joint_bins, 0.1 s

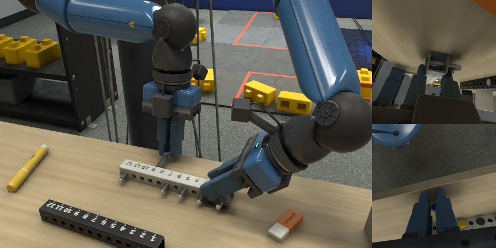R joints -40 -12 102 -10 -89 82, 320 -62 19, 13 -12 -98, 66 75 0, 13. L joints -14 34 29 41 -90 52, 455 -27 30, -49 -56 -67, 75 -66 0, 25. Torso joints 773. Camera 895 -204 427, -82 25 -52, 31 95 -3

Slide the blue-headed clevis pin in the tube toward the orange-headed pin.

128 127 129 128 128 128 0 128 128 127 128 128 128 0 128
